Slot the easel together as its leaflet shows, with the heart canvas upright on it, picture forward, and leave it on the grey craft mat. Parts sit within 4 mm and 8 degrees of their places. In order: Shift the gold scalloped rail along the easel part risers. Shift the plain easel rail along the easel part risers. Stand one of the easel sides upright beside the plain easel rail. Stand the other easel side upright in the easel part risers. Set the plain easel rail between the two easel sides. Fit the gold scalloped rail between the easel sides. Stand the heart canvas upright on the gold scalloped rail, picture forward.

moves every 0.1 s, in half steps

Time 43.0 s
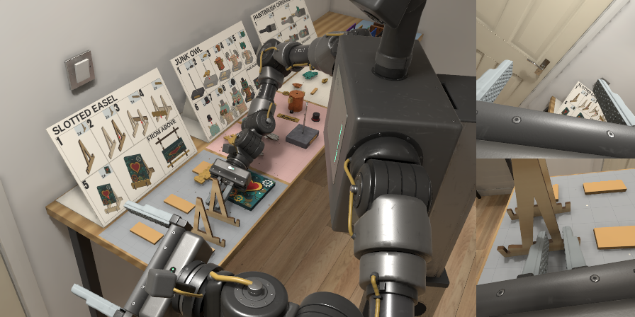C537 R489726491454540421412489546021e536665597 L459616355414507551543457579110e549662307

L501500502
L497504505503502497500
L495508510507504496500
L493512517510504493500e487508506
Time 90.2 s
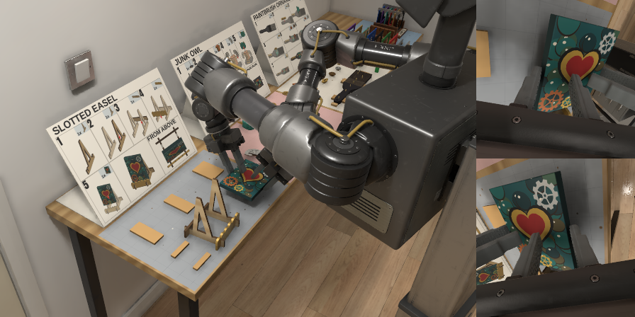C537 R522722513459587527573549452039e559629545 L506722524540588474573452451038e490626486

hold
B499500500
B497500500
B496500500
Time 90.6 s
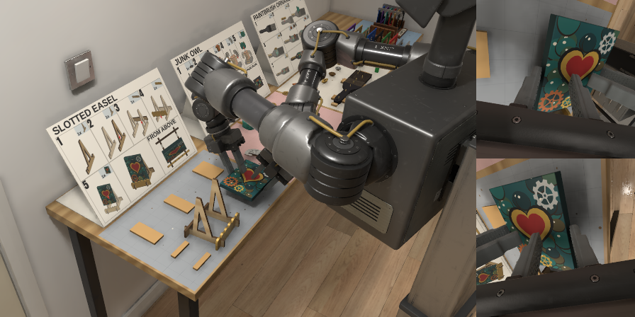C537 R522722513459587527573549452039e559629545 L507722523540588474573452451038e490626486

B494500501
B493500501
B492500502
B491500502
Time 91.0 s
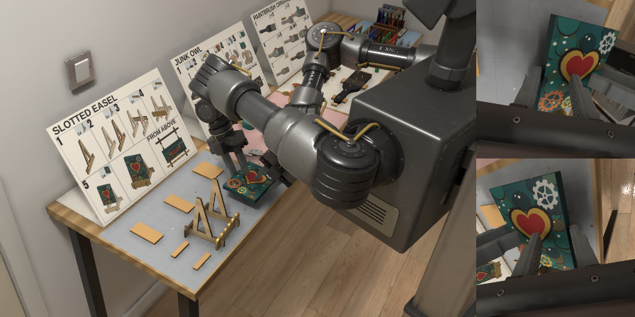C537 R525722511459587527573549452039e561629543 L509722521540588474573452451038e492626484

B490500501
B490500501
B490500501
B490500501
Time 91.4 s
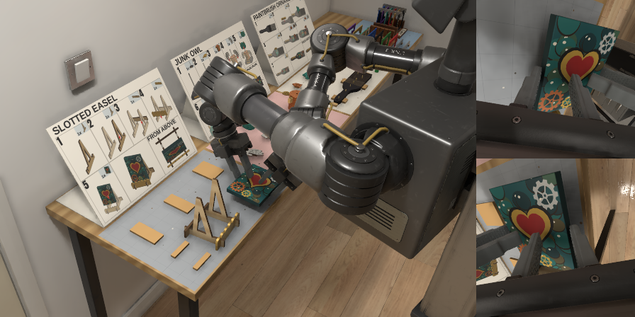C537 R528722507459587527573549452039e564629540 L512722518540588474573452451038e495626480

B490500501
B491500500
B492500500
B493500500
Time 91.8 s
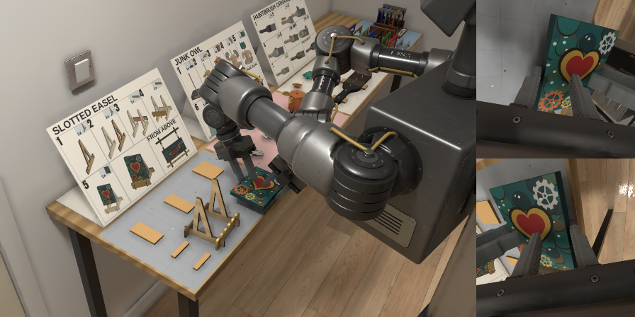C537 R530722504459587527573549452039e567629537 L514722515540588474573452451038e498626477

B495500500
B496500499
hold
hold
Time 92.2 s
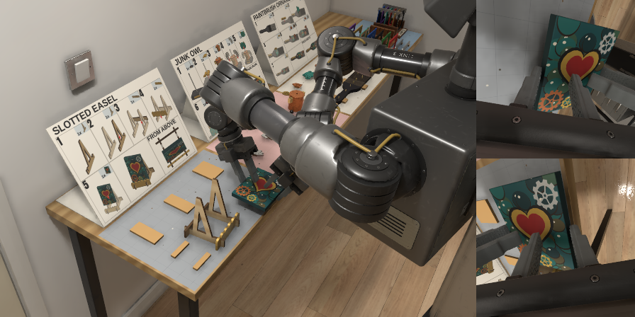C537 R531722503459587527573549452039e568629535 L515722514540588474573452451038e499626476

B499500499
B497500499
B495500499
B494500500
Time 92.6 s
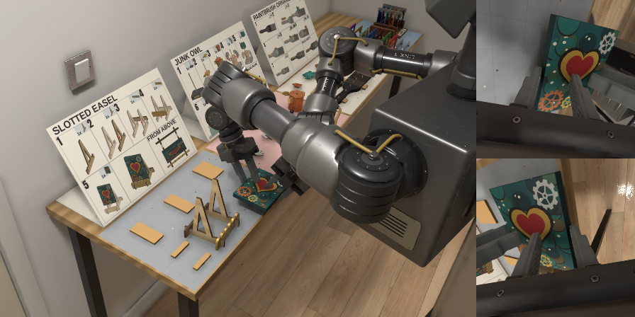C537 R532722502459587527573549452039e569629535 L516722513540588474573452451038e500626475

B493500501
B492500501
B491500501
B490500501
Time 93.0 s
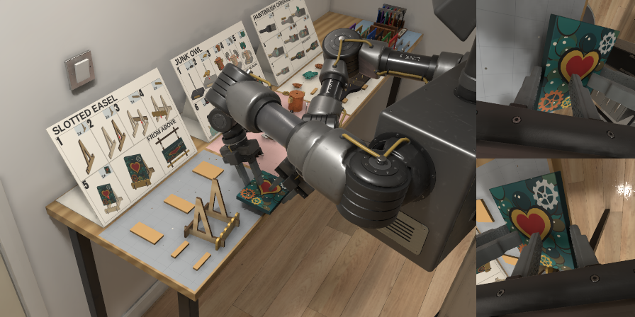C537 R534722500459587527573549452039e571629532 L519722510540588474573452451038e502626473

B489500501
B490500501
B490500501
B491500500
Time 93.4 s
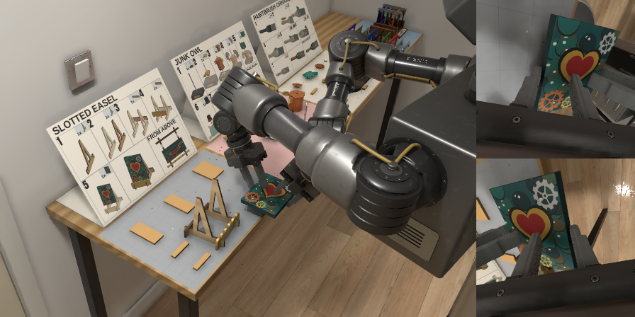C537 R537722496459587527573549452039e574629529 L522722507540588474573452451038e505626469

B491500500
B492500500
B494500500
B495500499
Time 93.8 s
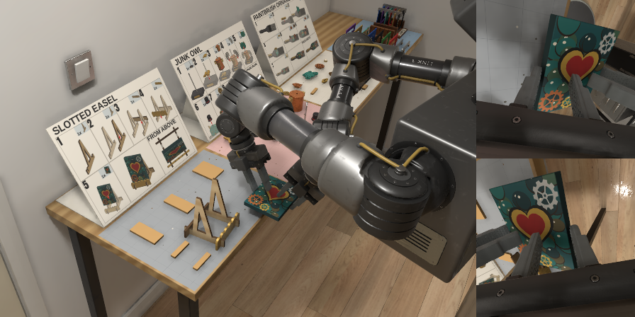C537 R540722494459587527573549452039e576629526 L524721504540588474573452451038e507626467

hold
B499500499
B499500500
B498500500
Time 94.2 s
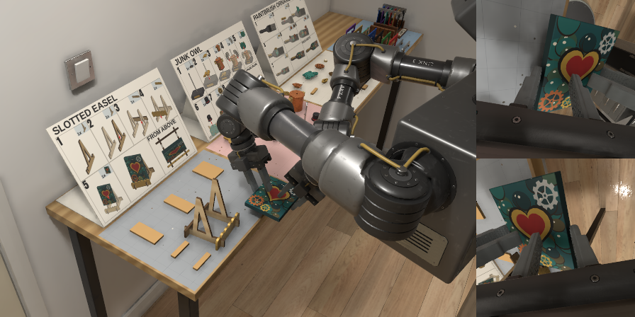C537 R540722494459587526573549452039e577629526 L524722504540588474573452452038e508626466

B497500500
B495500499
B493500500
B492500500
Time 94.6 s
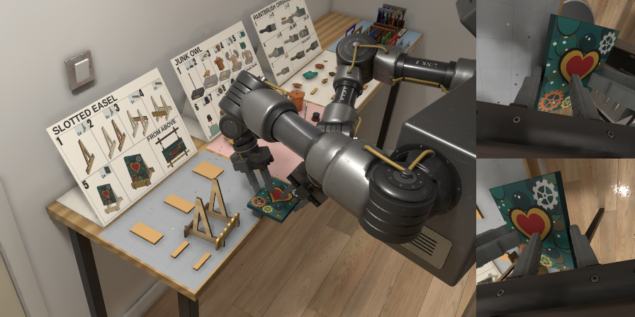C537 R542722492459587527573549452039e578629524 L526722502540588474573452451038e509626465

B491500501
B491500501
B490500501
B490500500
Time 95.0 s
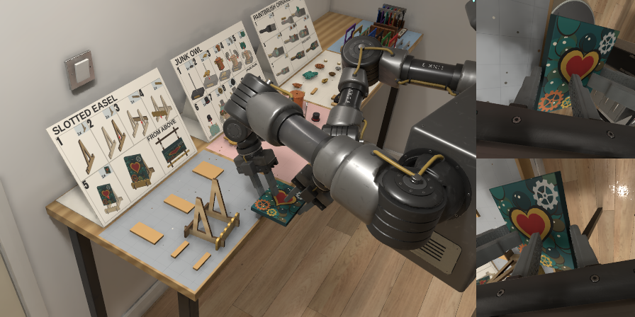C537 R544722489459587527573549452039e581629521 L529722499540588474573452451038e512626462

B490500500
B490500500
B491500500
B492500500
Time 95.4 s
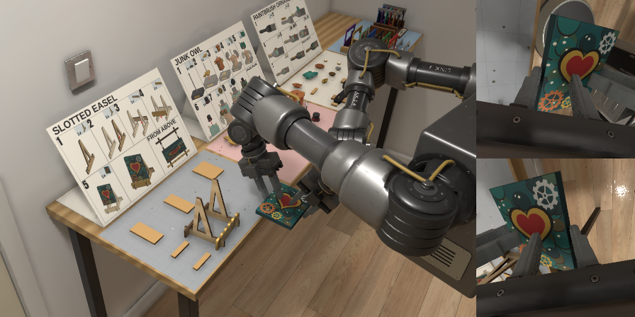C537 R547722486459587527573549452039e584629518 L532722496540588474573452451038e515626459

B493500500
B494500500
B495500500
hold
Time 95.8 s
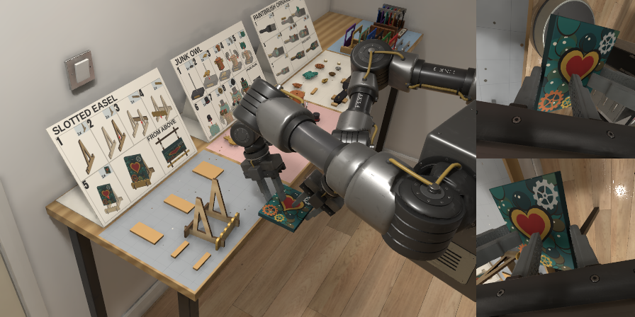C537 R549722484459587527573549452039e586629516 L533722494540588474573452451038e517626457

hold
hold
hold
hold
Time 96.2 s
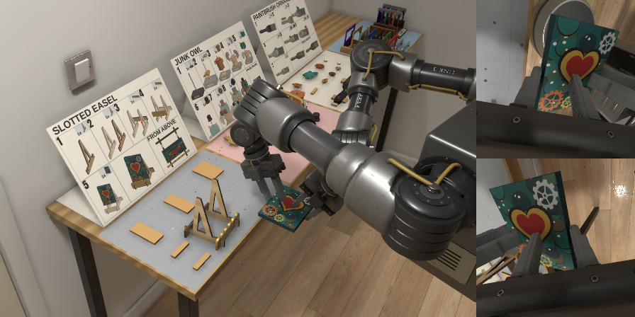C537 R549722484459587526573549452039e586629516 L533722494540588474573452451038e517626456

hold
hold
Re504514507
Re510532512
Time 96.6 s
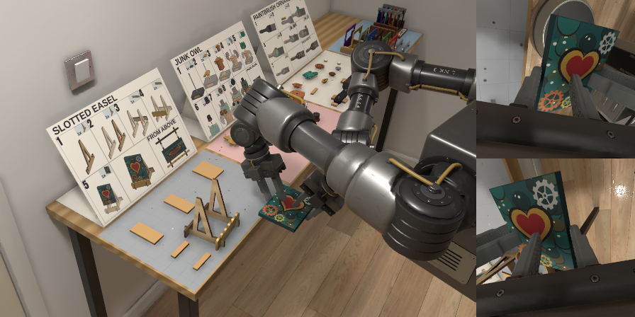C537 R549722484459587527573549452039e586630516 L533722494540588474573452451038e517626456

Re513542515 L507500496
R493492504507494502500e507534504 L503494491503494495500
R488484502513488502500 L495486485506488492500
R481478499520480504500 L487480477511480488500
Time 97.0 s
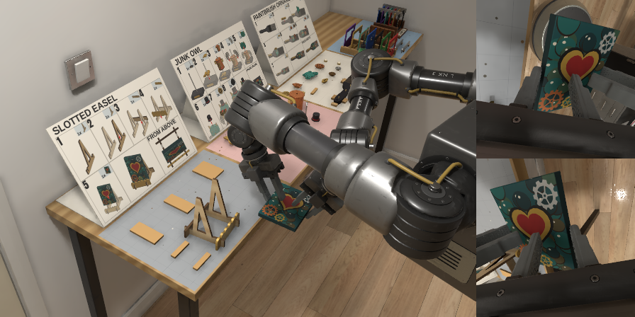C537 R548720484458586528576551459039e587636518 L532720493543588479575452454038e512625453

R476474497526474503500e475464466 L481474472516476485500
R476472497528472502500e473458460 L481472472518474484500
R476472497528470504500e477462457 L484472474518474484500
R477472499526470505500e481466466 L486472473518474484500
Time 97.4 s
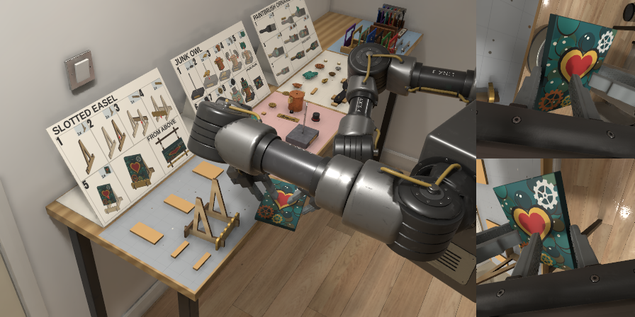C537 R545716482451581534581556484039e583629511 L526715488552585500579452462038e494624434

R477470499526470505500e484470467 L486472473520474483500
R475470499526470505500e488474472 L486472473520474483500
R474472495525468505500e489474478 L485476471521476485500
R472472496525468507500e494476481 L486476473521476487500
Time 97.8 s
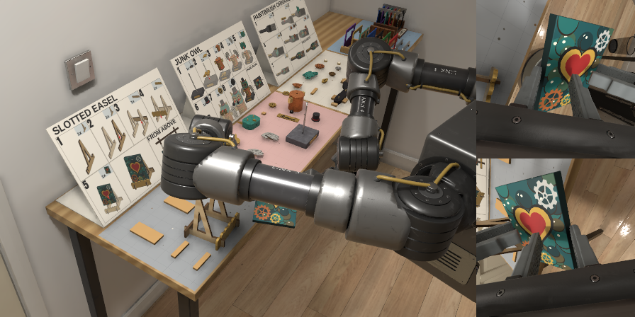C537 R541710481443574535581557511039e580624506 L521709483557579523581451469038e483627411

R472472496526468509500e492484481 L486478473521476487500
R472474496524470510500 L488476472522478489500
R472476496522470510500 L488478474522478491500
R469476495522468512500 L488480474523478493500
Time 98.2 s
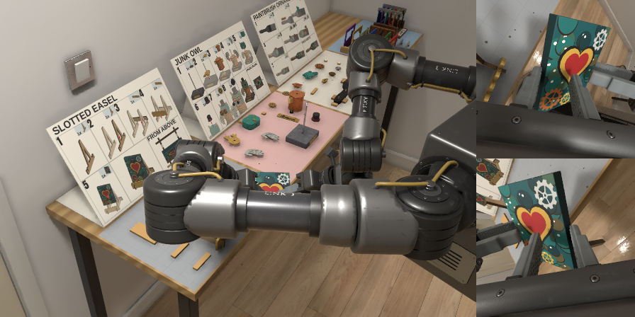C537 R536706480433566533574556537039e580621503 L517705478554571545584451476038e478631390

R469476493523468514500 L486482475523478493500
R467478493521468515500 L486480475524480495500
R469480493521466513500e512500534 L488482474524480497500
R469480493519466515500e522508554 L489482476523480499500
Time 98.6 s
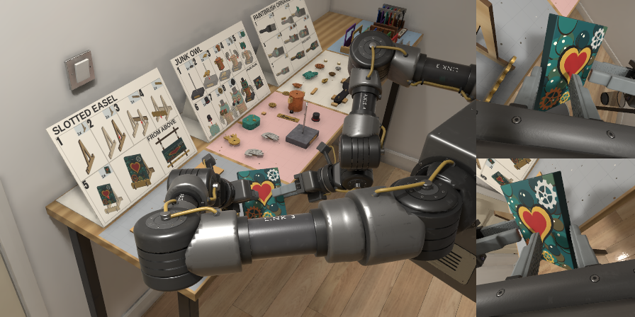C537 R531702479422557526559553560039e581620506 L512701473546562564587454483038e479635371

R469482493517466516500e529500562 L489484478523480499500
R469482493517468516500e522472546 L490486480521482500500
R470482490517470516500e511438507 L492486481521484500500
R471480488515472516500e493414462 L492486481521484502500
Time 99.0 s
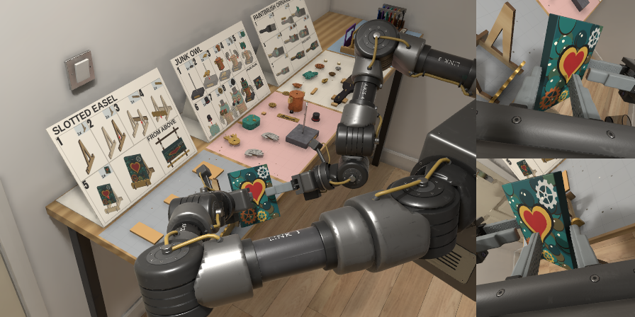C537 R525700479413547516541549577038e585616514 L508698469534552578590457489038e481637357

R473482485512472513500e487426452 L492490481520484502500
R473482485512470511500e502470491 L493488483518484503500
R472482492512472511500e527534556 L493490490518486503500
R475484499510476514500e533562576 L495492497516488504500
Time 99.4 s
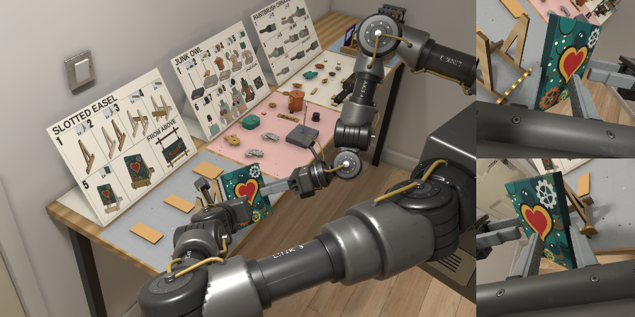C537 R521697477409541504523543587038e587611516 L504696465523543588592461495037e484639348

R473486502510474514500e527554556 L496492499516488504500
R468486499511470515500e523546535 L493492496516486506500
R463486495512466519500e521548535 L487492491519482509500
R460486498513464521500e523548535 L486492494520480511500
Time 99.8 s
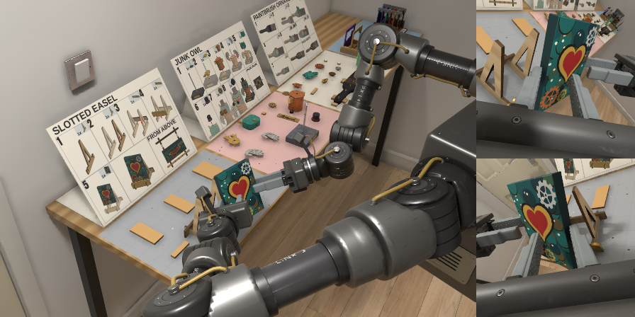C537 R515696478406532489502536593038e593621526 L501695463509533594594467503038e487642343

R462490505510464520500e521540529 L486494502518482511500
R461492510510464520500e518540524 L486496510517482514500
R461494510508464520500e516544518 L485498513517482514500
R459500508508464520500e514552512 L483504512517482514500
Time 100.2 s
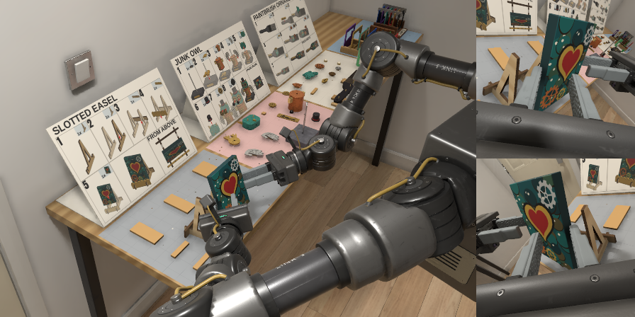C537 R507695482407522470476528593038e597629531 L496694464492522597596475513038e488647343

R458510506510468518500e516566510 L479514513515484514500
R461526508507476515500e516578504 L478530517509488510500
R465536508503484510500e513580496 L479538519506494507500
R476532503e508564491 L484536517
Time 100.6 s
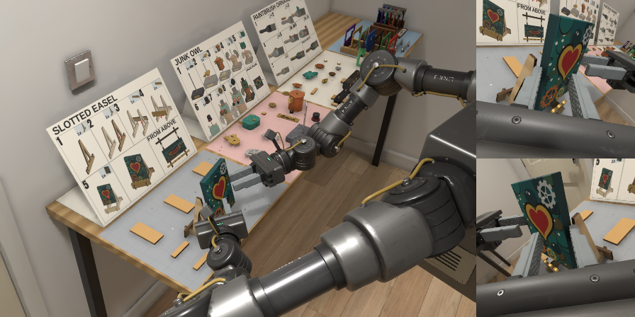C537 R500701486411517458462520590038e600642533 L491701466483516597596480520037e488655347

R485522498e503542491 L491526513
R493510492e500522494 L498512507
hold
hold
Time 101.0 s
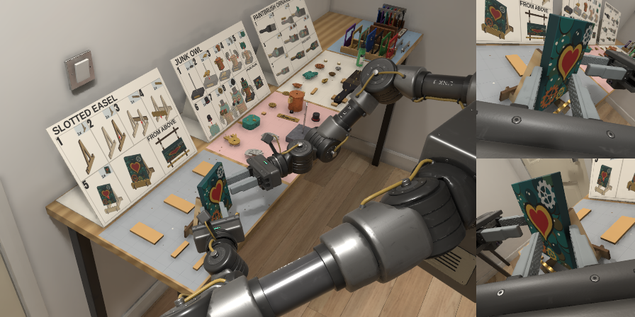C537 R499703486411516458462520590038e601648532 L490703466483516597596481520037e489657349

hold
R499506490498498501500 L504508507
R501516489498500499500e505522496 L504518507499504498500
R502526487498502499500e511536497 L506528505499506496500
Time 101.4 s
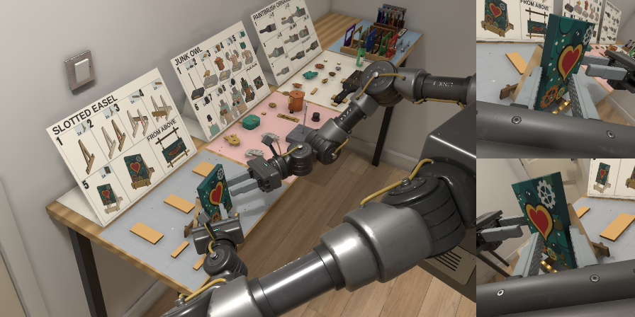C537 R499706486410517460463521591038e602650532 L490706466484516597596480519037e489658349

R502530487499502498500e513542496 L506532505
R503528489e511538495 L506530505
R501518489498500501500e508528493 L506520507501504498500
R499510490e507520494 L506512507
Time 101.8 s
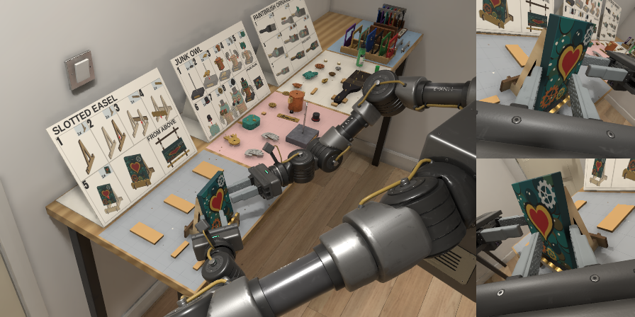C537 R500711486409517462466521592038e605657532 L490711466485516598596479518037e489660351

R499506490e505516496 L506508505
Re503512497 L506504505
hold
R500498494 L502500501
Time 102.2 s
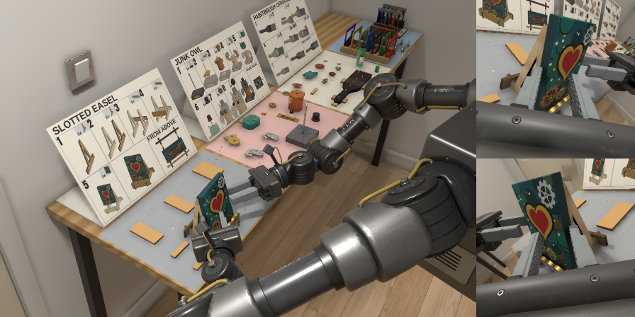C537 R500712486409517462466521592038e606659532 L490712466485516598596479518037e489661351

R502498499e507504504 L501500498
R506498505e513508509 L498500492
R507498508e516506510 L495500489
R506496507500498500500e509500508 L495498491
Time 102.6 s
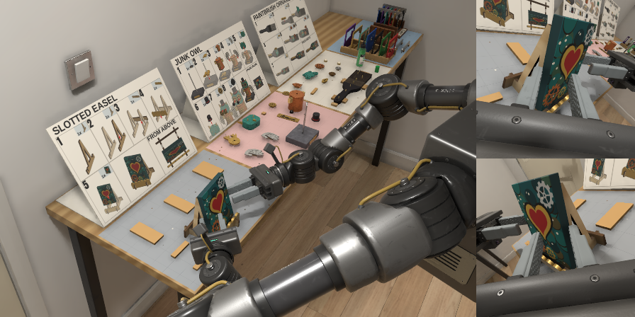C537 R501712487410517461465521591036e608660533 L489712465486516598596478517036e489660350

Re503500503
hold
hold
hold
R516490512500500500534 L501490481501500502534
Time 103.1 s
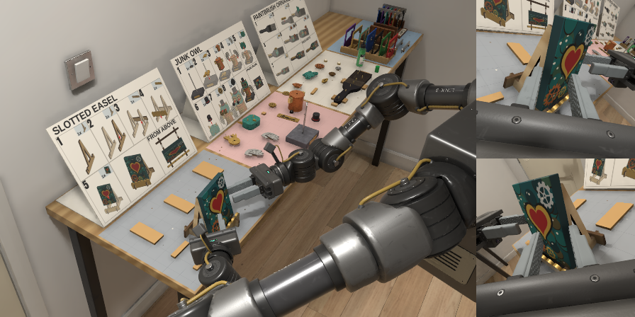C537 R501712487410517460464521591036e608660533 L489712464486516598596478517036e489660350

R532480524 L499480461
R549468537e551478551 L498468438
R559460543e561474557 L497462428
R564456547e565466558 L497458421
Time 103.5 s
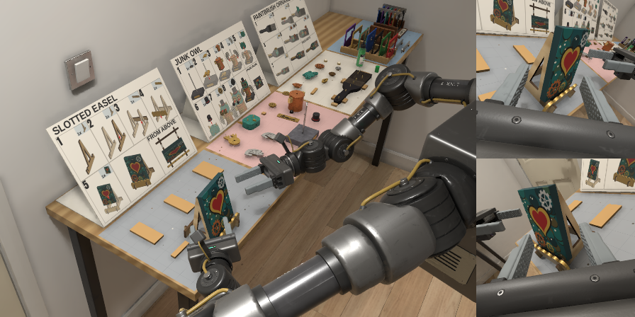C537 R510706493410517461465521591070e617656542 L488706453486516598596479517070e491653340

R562458546 L496460424
R548468536 L496468439
R533476526 L495478456
R516490512 L497488478
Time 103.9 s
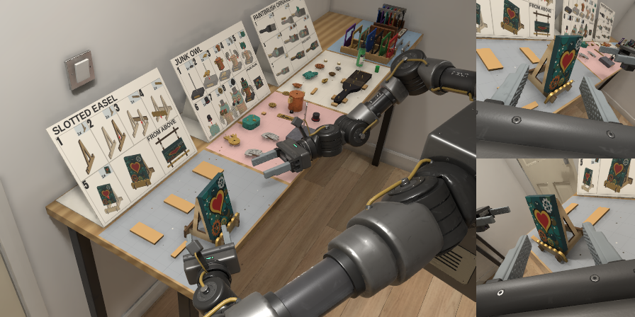C537 R520699501410517461464521591070e628650551 L488699440486516598596479517070e494643329

hold
hold
hold
hold
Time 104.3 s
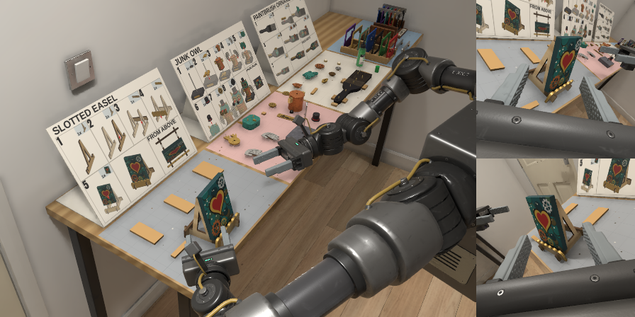C537 R521699502410517460464521591070e628649551 L487699439486516598596479517070e495643328

hold
hold
hold
hold
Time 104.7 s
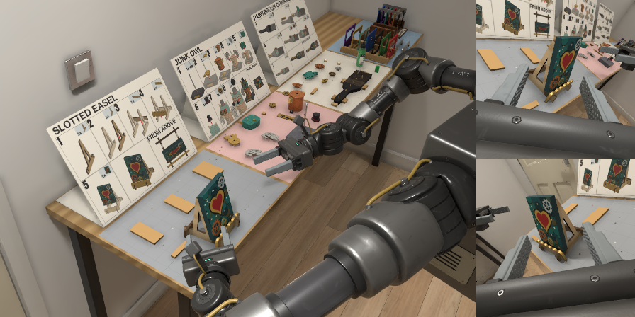C537 R521699502410517460464521591070e628649551 L487699439486516598596479517070e495643328

hold
hold
hold
hold
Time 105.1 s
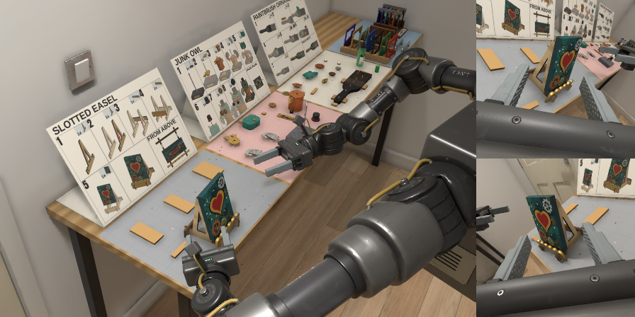C537 R521699501410517460464521591070e628649551 L487699439486516598596479517070e495643328

done
